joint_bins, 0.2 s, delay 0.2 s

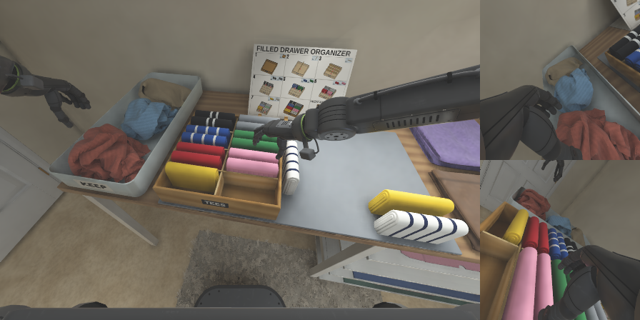R joints 129 40 -142 120 72 -9 38, 484 -77 166, 11 17 -98, 57 80 20, 64, tips 12 1 105, 17 77 106, 3 77 105, -10 77 103, -23 78 91. L joints 117 80 -103 101 84 -68 22, 519 421 261, 0 0 -100, -100 0 0, 63, tips 13 -1 104, 17 -77 105, 3 -77 105, -11 -77 102, -22 -76 91. Torso joints 676. Base. Head 0 50. Camera 130 1 546, 64 0 -77, 0 -100 0

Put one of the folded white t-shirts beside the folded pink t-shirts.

94 152 170 113 172 88 47 201 128 128 128 128 128 128 128 128 128 128 128 128 128 128 128 128 128 128 128 128 128 128 201 128 128 128 128 128 128 128 128 128 128 128 128 128 128 128 128 128 128 128 128 128
